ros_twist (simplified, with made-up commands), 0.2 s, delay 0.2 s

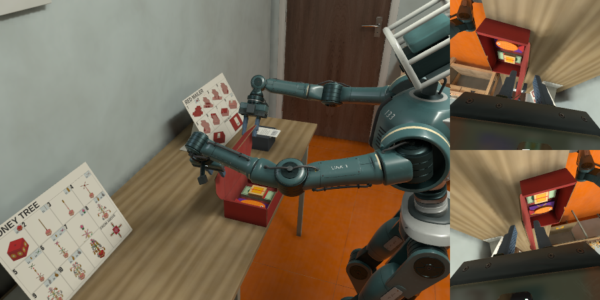R 633 -165 996, -1 56 -83, -100 1 2, 36. L 634 165 1008, -1 -57 -82, 100 -1 -1, 36. Base. Camera 137 1234 1763, 35 -80 -49, -92 -38 -3

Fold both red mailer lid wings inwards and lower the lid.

right_twist: {linear: {x: -0.001, y: 0.000, z: -0.002}, angular: {x: 0.00, y: 0.00, z: 0.00}}
right_gripper: {position: 0.036}
left_twist: {linear: {x: -0.002, y: -0.002, z: 0.002}, angular: {x: 0.00, y: 0.00, z: 0.00}}
left_gripper: {position: 0.036}
cmd_vel: {linear: {x: 0.000, y: 0.000}, angular: {z: 0.00}}
